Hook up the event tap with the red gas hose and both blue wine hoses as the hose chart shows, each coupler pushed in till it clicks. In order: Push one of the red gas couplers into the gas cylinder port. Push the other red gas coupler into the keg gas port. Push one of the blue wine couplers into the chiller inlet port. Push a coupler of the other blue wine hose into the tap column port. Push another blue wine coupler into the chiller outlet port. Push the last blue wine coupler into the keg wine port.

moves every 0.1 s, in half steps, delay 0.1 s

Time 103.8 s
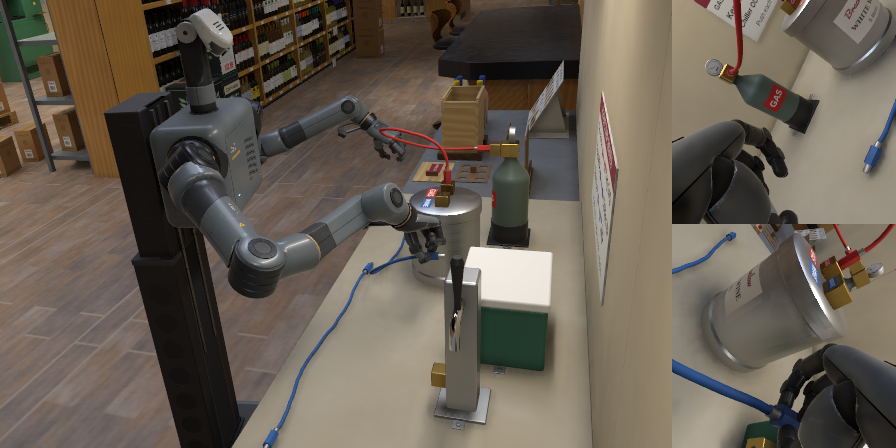C525 R542679569531594484556496583001t515532606i525558609m506540579r487542557e454633490 L533670723532593517426513565018t517478608i526430609m506456575r487460566e418651713

hold
hold
hold
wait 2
R500522498500502504500
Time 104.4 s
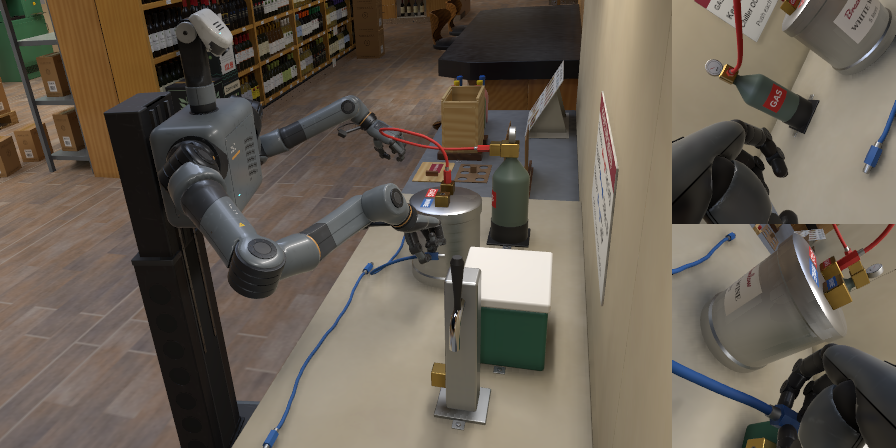C525 R542680569531594484556496582001t515532606i525558609m506540579r487542557e454633490 L533670723532593517426513565018t517478608i526430609m506456575r487460566e418651713

R500546494500502506500
R502566492502502506500
R504578490502502508500
R506574490502502508500
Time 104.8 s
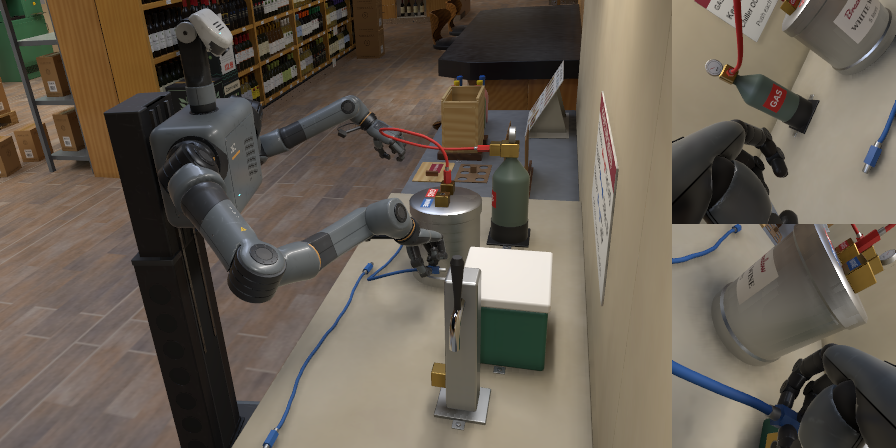C525 R542691567526595484558498581001t515532606i525558609m506540579r487542557e453637492 L533670723532593517426513565018t517478608i526430609m506456575r487460566e418651713

R510558492502500504500
R512544491502500502500
R514530491
hold
